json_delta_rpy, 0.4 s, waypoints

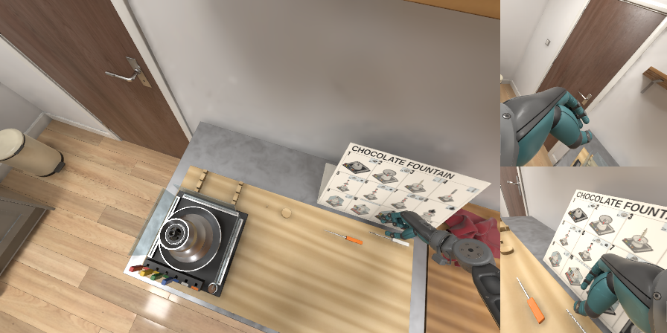R 296 -482 99, -5 37 -93, 99 10 -1, 14, tips 15 26 124, 16 67 126, 6 44 74, -10 40 66. L 158 490 467, 54 -77 -34, -82 -57 0, 14, tips 15 -32 124, 21 -61 125, 4 -61 125, -13 -61 122. Base. Head 0 68. Camera 217 0 870, 37 0 -93, 0 -100 0

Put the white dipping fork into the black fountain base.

{"right": {"position": {"x": -56.4, "y": -100.3, "z": -36.4}, "rotation": {"roll": 8.7, "pitch": 1.2, "yaw": -22.7}, "thumb": {"thumb_x": 0.1, "thumb_y": -0.2, "thumb_z": 0.0}, "index": {"index_x": -0.8, "index_y": -0.4, "index_z": 0.0}, "middle": {"middle_x": 0.0, "middle_y": 0.0, "middle_z": 0.1}, "ring": {"ring_x": 0.0, "ring_y": 0.2, "ring_z": -0.8}}, "left": {"position": {"x": 0.1, "y": 0.3, "z": 0.2}, "grip": 0.15, "thumb": {"thumb_x": 0.1, "thumb_y": 0.3, "thumb_z": 0.0}, "index": {"index_x": 0.0, "index_y": 0.2, "index_z": 0.0}}}
